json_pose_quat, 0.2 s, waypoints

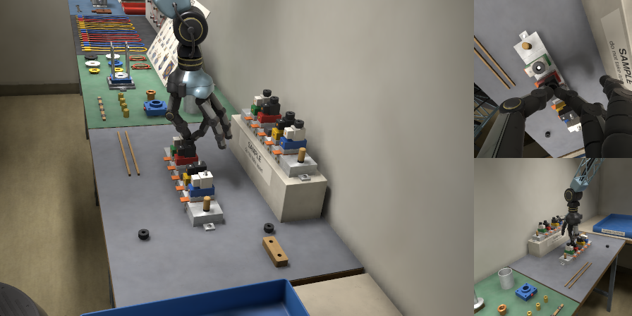R 629 -299 136, 3 -3 -100, 56 -83 4, 0, tips 0 -11 175, 30 95 176, 0 12 178, -30 95 176. Camera -73 -1199 681, 62 63 -47, 74 -66 9
{"arm": {"position": [0.629, -0.299, 0.136], "rotation": [0.019, 0.956, 0.293, 0.011], "gripper": 0.000, "thumb": [0.000, -0.011, 0.175], "index": [0.030, 0.095, 0.176], "middle": [0.000, 0.012, 0.178], "ring": [-0.030, 0.095, 0.176]}}

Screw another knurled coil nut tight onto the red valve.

{"arm": {"position": [0.631, -0.299, 0.127], "rotation": [0.022, 0.998, 0.061, 0.012], "thumb": [0.000, 0.010, 0.164], "middle": [0.000, -0.022, 0.158], "ring": [-0.030, 0.096, 0.176]}}
